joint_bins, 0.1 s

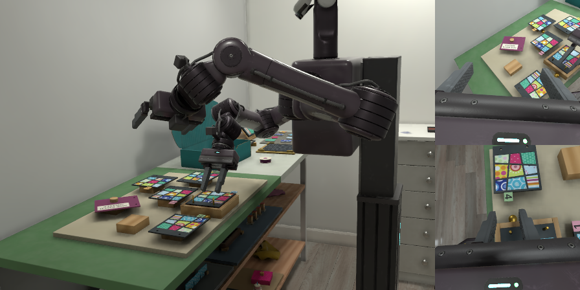R joints 59 3 -72 100 -64 -24 -105, 332 244 106, -1 68 -73, 100 1 -1, 36. L joints 94 136 -68 114 -61 49 -130, 319 501 332, 76 -42 -49, -58 -78 -23, 110. Torso joints 719. Base. Camera -247 1347 491, 44 -88 -20, -90 -44 -5

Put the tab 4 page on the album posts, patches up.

129 116 125 114 130 126 126 83 128 128 129 128 128 128 129 255 127 128 128 128
